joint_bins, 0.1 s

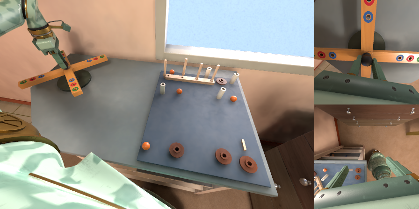R joints 153 73 -113 116 -117 136 -130, 389 -362 258, 0 0 -100, -84 -54 0, 110. L joints 41 91 -26 74 -129 116 -90, 386 661 103, -1 0 -100, -58 -81 0, 31. Torso joints 247. Base. Head 30 52. Camera 169 38 434, 53 31 -79, 50 -87 0

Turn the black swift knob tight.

128 128 128 128 128 128 128 255 126 128 130 128 127 129 85 60 128 128 128 128 128 128
